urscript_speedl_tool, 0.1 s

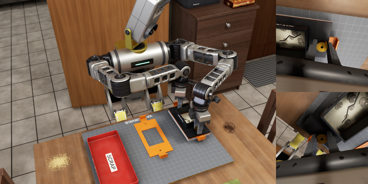R 164 909 1096, 0 100 0, -20 0 -98, 26. L 223 909 925, 0 100 0, 23 0 -97, 26. Base. Camera 968, -3 60 80, 100 5 0

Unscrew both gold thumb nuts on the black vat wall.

speedl(in_tool([0.000, 0.000, 0.000, 0.00, 0.00, 0.00]), a=5) # right
rq_move(159) # right
speedl(in_tool([0.000, 0.000, 0.000, 0.00, 0.00, 0.00]), a=5) # left
rq_move(171) # left
set_base([0.000, 0.000, 0.00])
